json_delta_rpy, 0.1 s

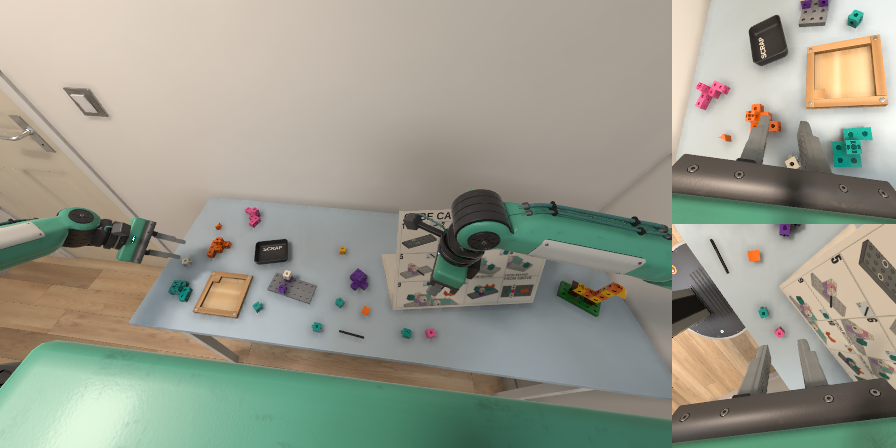R 391 -177 1005, 0 0 -100, 94 -34 0, 32. L 468 503 910, 29 -62 -73, -90 10 -43, 32. Base. Head 6 50. Camera 130 10 1488, 64 7 -77, 11 -99 0

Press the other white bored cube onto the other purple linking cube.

{"right": {"position": {"x": 0.1, "y": 0.3, "z": 0.0}}, "left": {"position": {"x": 0.7, "y": 12.8, "z": -10.0}, "rotation": {"roll": -2.0, "pitch": 4.0, "yaw": 6.2}}}
